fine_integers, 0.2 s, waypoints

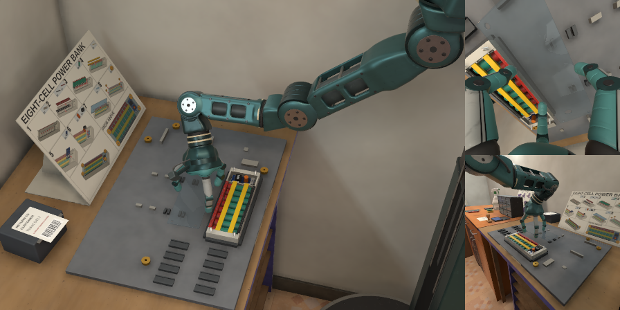R 558 -11 66, 0 0 -100, 39 -92 0, 98, tips 0 -56 153, 58 33 152, -43 25 153. Base. Camera 319 1108 1267, 11 -72 -68, -99 -14 0
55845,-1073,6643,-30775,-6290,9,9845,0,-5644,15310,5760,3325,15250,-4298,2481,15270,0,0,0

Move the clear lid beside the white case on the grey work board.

55577,-1072,6838,-30781,-6292,-30,8365,0,-4864,15286,3115,1799,15155,-2865,1709,15043,3816,-1,-1
